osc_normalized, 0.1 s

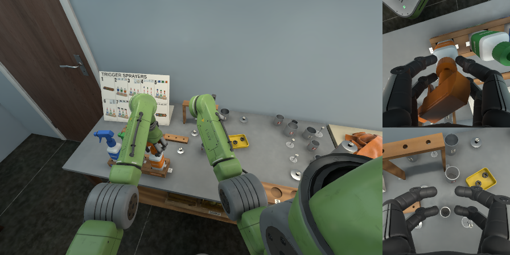R 621 -339 201, 41 -40 -82, -70 -71 0, 25, tips 18 -21 131, 18 21 131, -18 21 131, -18 -21 131. L 580 -47 172, 0 0 -100, 77 64 0, 30, tips 18 23 146, 18 -23 146, -18 -23 146, -18 23 147. Base. Head -22 48. Camera 108 -31 808, 62 -25 -74, -37 -93 0

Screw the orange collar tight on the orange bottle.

[0.000, 0.000, 0.000, 0.000, 0.000, 0.000, 0.60, 0.000, 0.000, 0.000, 0.000, 0.000, 0.000, 0.000, 0.000, 0.000, 0.000, 0.000, 0.000, 0.000, 0.003, -0.001, 0.001, 0.000, 0.303, 0.53, 0.000, 0.000, 0.000, 0.000, 0.000, 0.000, 0.000, 0.000, 0.000, 0.000, 0.000, 0.000, 0.000, 0.000, 0.000, 0.000, 0.000]
